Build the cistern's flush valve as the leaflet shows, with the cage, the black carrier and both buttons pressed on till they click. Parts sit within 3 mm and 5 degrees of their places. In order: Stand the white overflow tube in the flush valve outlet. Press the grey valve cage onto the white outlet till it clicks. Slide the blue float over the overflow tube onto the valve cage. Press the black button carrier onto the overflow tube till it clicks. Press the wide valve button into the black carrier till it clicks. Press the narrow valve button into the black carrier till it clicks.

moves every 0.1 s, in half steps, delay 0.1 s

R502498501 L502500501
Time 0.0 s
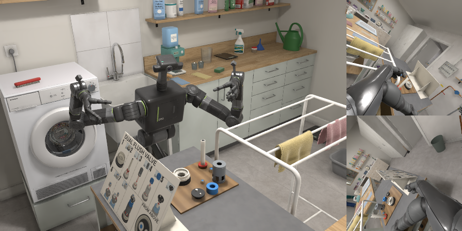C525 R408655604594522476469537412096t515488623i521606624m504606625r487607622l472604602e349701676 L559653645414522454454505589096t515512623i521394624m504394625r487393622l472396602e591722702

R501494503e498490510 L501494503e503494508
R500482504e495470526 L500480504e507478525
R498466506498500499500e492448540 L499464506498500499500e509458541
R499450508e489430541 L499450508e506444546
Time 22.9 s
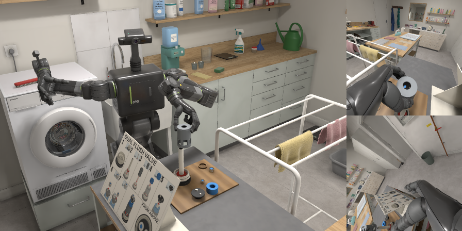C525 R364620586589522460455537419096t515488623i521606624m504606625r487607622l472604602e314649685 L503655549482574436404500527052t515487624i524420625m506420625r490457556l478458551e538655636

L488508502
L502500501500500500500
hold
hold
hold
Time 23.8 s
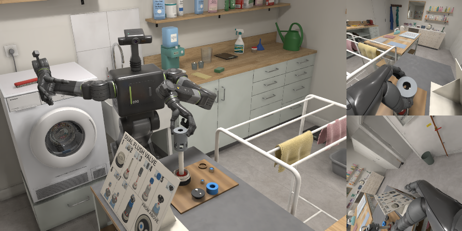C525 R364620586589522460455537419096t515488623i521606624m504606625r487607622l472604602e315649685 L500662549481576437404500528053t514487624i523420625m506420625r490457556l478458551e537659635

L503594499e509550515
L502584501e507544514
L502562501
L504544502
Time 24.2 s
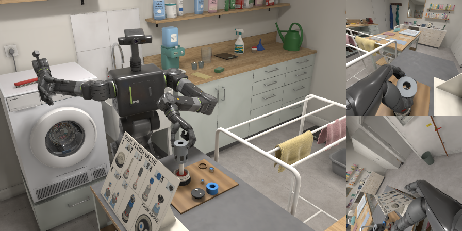C525 R364620586589522460455537419096t515488623i521606624m504606625r487607622l472604602e315649685 L500678549481576437404500528053t514487624i523420625m506420625r490457556l478458551e538668638

L502530501
L502532501
L502540501
L502548501
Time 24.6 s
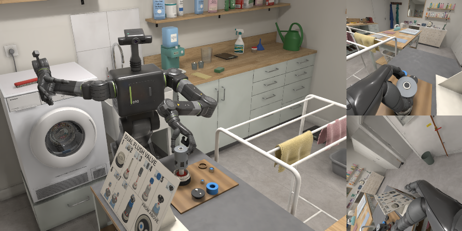C525 R364620586589522460455537419096t515488623i521606624m504606625r487607622l472604602e315649685 L500684549481576437404500528053t514487624i523420625m506420625r490457556l478458551e539671639

L501546503t504459488
L502536501
L502528501e501508503
L502524501
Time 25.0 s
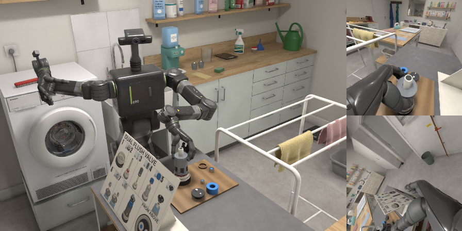C525 R364620586589522460455537419096t515488623i521606624m504606625r487607622l472604602e315649685 L500692549481576437404500528052t514487624i523420625m506420625r490457556l478458551e539675640

L502526501
L502526501
L504528500
L502534501
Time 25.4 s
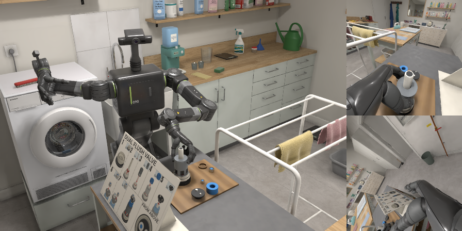C525 R364620586589522460455537419096t515488623i521606624m504606625r487607622l472604602e315649685 L500695549481575436404500528053t516487624i524420625m507420625r490457556l478458551e539677641

L503534499
hold
hold
hold
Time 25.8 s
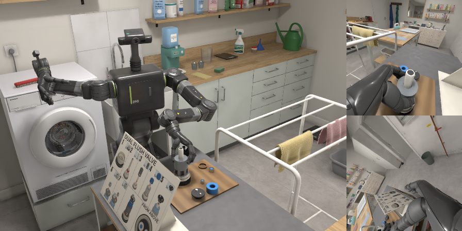C525 R364620587589522460455537419096t515488623i521606624m504606625r487607622l472604602e314649685 L500695549481574435404501529052t518487624i524420625m507420625r490457556l478458551e539678642

hold
L503514497t500478497i499511499m499511498
L503500497t499500500i500501500m500501500
L502498496t500501500i500499500m500499500
L501498498t500501500i500498500m500498500
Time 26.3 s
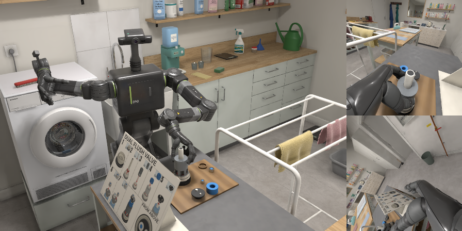C525 R364620586589522460455537419096t515488623i521606624m504606625r487607622l472604602e314649685 L500695549482575437404500528055t517490625i525419625m507420625r490457556l478458551e539677641

Lt501500500i500497500m500498500
Lt500501500i500497500m500497500
Lt499508499i499492500m500491500r500502504l500501503
Lt498508500i499492500m500490500r500501503
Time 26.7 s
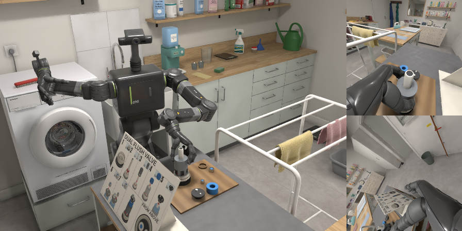C525 R364620586589522460455537419096t515488623i521606624m504606625r487607622l472604602e315649685 L500695549481576437404500528059t518491624i525416625m507417625r490457556l478458551e539677641

Lt498505500i499495500m499494500r500502507l501502506
Lt499500500i500499500m499500500r500501504l501501503
L505490509t499497500i500501500r500501506l501501505
L513468525t500485500i500507500m500507500r500501502l501500502e520484509
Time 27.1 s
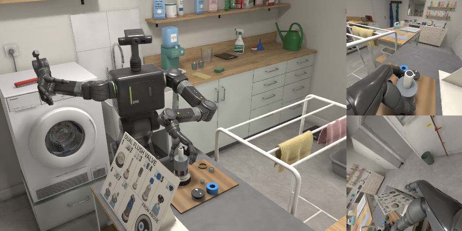C525 R364620586589522460455537419096t515488623i521606624m504606625r487607622l472604602e314649685 L500695549481576437404500528074t516498624i524409625m506409625r490459562l478460556e539677641

L535450541t499498500i500501500m500501500r500501503l500500503e539476521
L567448542t500487499i499507500m500507499r500500499l501500500e558476538
L598466531t499505500i500499500m500499500r500500501l500500501e564484549
L614486508e561492555
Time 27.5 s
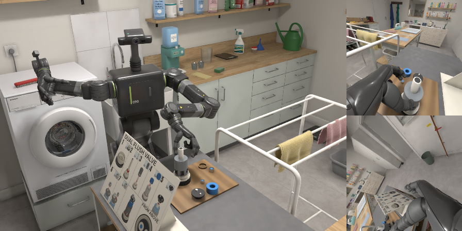C525 R364620586589522460455537419096t515488623i521606624m504606625r487607622l472604602e314649685 L505688555481575437404500528061t515490624i524413625m506413625r490460565l479461559e545674645

L612508483t500507500e544498545
L600528454499500502500e520504524
L578544429e496508500
L556552415498500499500e476510479
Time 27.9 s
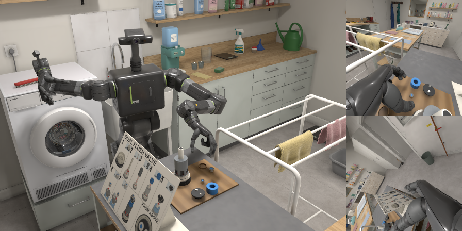C525 R364620586589522460455537419096t515488623i521606624m504606625r487607622l472604602e314649685 L525688553481575437404499528066t515494624i524413625m506412625r490460566l479461559e554673653

L536556415e464510467
L523556425498500499500e460512466
L514552441e462512471
L508550460e469514480
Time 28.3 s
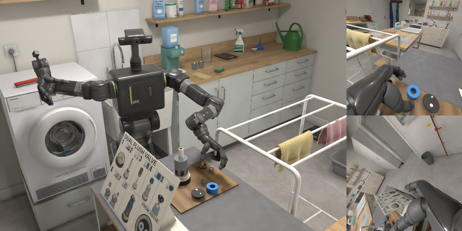C525 R364620586589522460455537419096t515488623i521606624m504606625r487607622l472604602e315649685 L533698538481575437404500529066t515494624i524413625m506412625r490460566l479461559e548675648

L502542479498500499500
L499526491
L499510497
hold
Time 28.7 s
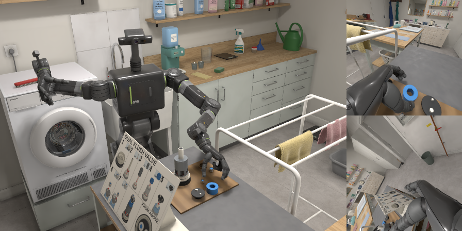C525 R364620586589522460455537419096t515488623i521606624m504606625r487607622l472604602e314649685 L534706532481575436404500529066t515494624i524413625m506412625r490460566l479461559e544677645

hold
hold
L499520491
L496540483
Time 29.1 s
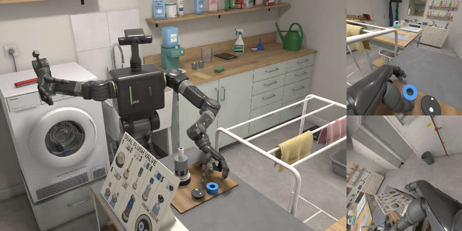C525 R364620586589522460455537419096t515488623i521606624m504606625r487607622l472604602e315649685 L534706532481575436404500529066t515494624i524413625m506412625r490460566l479461559e543677645

L494552478
L495546481
L497532486
L499518493
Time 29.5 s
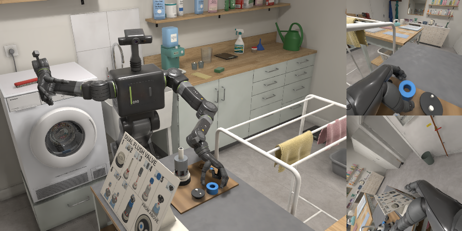C525 R364620586589522460455537419096t515488623i521606624m504606625r487607622l472604602e315649685 L533715528481575436404500529066t515494624i524413625m506412625r490460566l479461559e539680643

L502508496
hold
hold
L502500501t500496500i500503500m500503500
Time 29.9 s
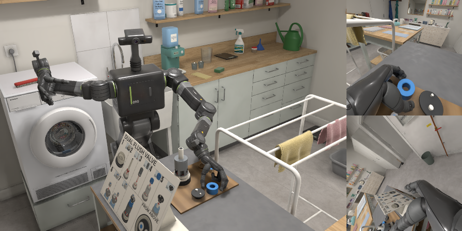C525 R364620586589522460455537419096t515488623i521606624m504606625r487607622l472604602e315649685 L532716528481575436404500529066t515494624i524413625m506412625r490460566l479461559e538681642

Lt500490500i500508500m500508500
Lt500487500i500512500m500512500
Lt500488500i500512500m500512500
Lt500494500
Lt500493499i499501499m500501499r500500499l500500499
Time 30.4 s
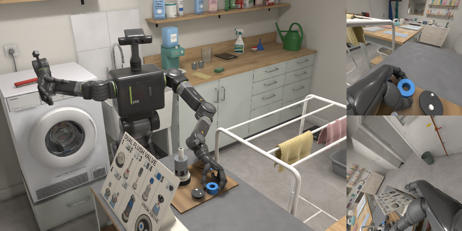C525 R364620586589522460455537419096t515488623i521606624m504606625r487607622l472604602e315649685 L532716528481575436404500529047t515485625i524423626m506422625r490460566l479461559e538681642

Lt501484497i499504499m500504498r500500497l500500497
Lt501478495i499507498m500507497l501500497
Lt501480496i499509499m500509498r500500497
Lt501479496i499513498m500513497r500500497l501499498
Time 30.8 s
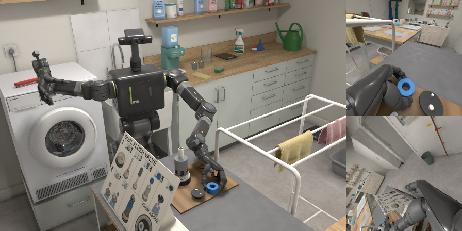C525 R364620586589522460455537419096t515488623i521606624m504606625r487607622l472604602e315649685 L532716528481575436404500529046t515482624i524422625m506421625r490460563l479461557e538681642

Ll500500498
Lr500500497l500500498
Ll500500498
Li499511499m499511498r500499497l500499498
L499482502
L496450505l500499498e513476499
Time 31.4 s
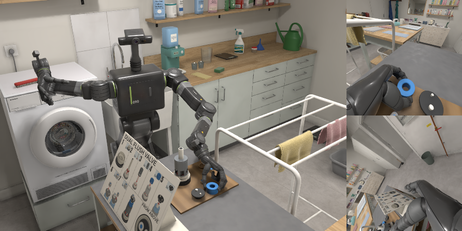C525 R364620586589522460455537419096t515488623i521606624m504606625r487607622l472604602e315649685 L532716528481575436404500529045t515483624i524423625m506422625r490460559l479460553e538681642

L487416510499506502500i499511498r500499499e525466502
L474394519499512502500e534460508
L464390528500518500500e535462510
L456386531500522500500m500511497r499499499l500499499e531458509
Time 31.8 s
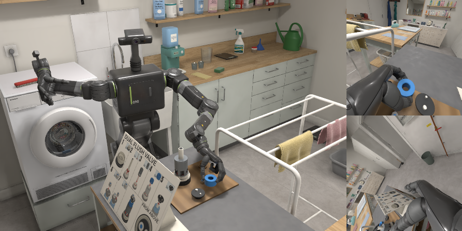C525 R364620586589522460455537419096t515488623i521606624m504606625r487607622l472604602e314649685 L530704529478574437405499532045t515483624i524423626m506422625r490459557l478459551e542676643

L451388533500524500500e527456507
L448388534500526500500e524456506
L443396537500524500500e518458503
L440402539500524500500e513460501
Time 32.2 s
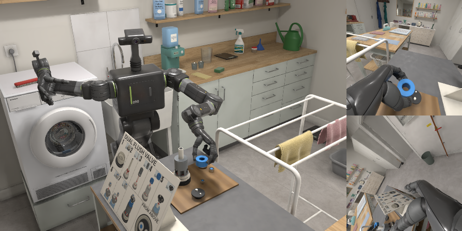C525 R364620586589522460455537419096t515488623i521606624m504606625r487607622l472604602e314649685 L520683536470574440411500545045t515483624i524423625m506422625r490458556l478458551e547668644

L436426542500520500500e508470501
L434460543500518500500e504486502
L439492541502512501500
L448512534501508503500
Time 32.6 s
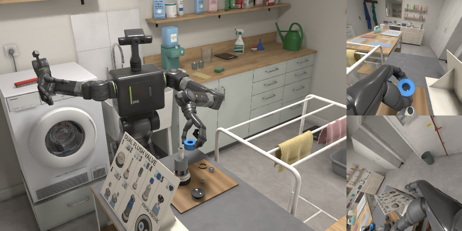C525 R364620586589522460455537419096t515488623i521606624m504606625r487607622l472604602e314649685 L508669544463574444417501556045t515483624i524423625m506422625r490458556l478458551e549662645

L464516524
L483512510
L497504503500502500500
hold
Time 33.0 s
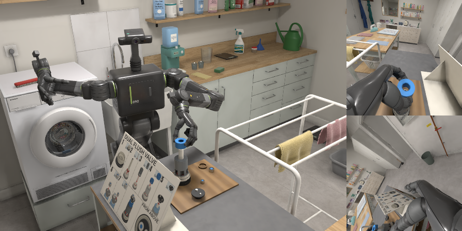C525 R364620586589522460455537419096t515488623i521606624m504606625r487607622l472604602e314649685 L500671549460574446419500559045t515483624i524423625m506422625r490458556l478458551e549665645

hold
hold
L502504496503500499500
L502510496505500498500
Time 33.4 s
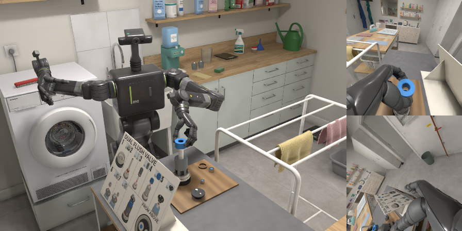C525 R364620586589522460455537419096t515488623i521606624m504606625r487607622l472604602e314649685 L500671549460574446420500560045t515483624i524423625m506422625r490458556l478458551e549665645

L502516496
L503520499
L503526499501500498500
L503532499
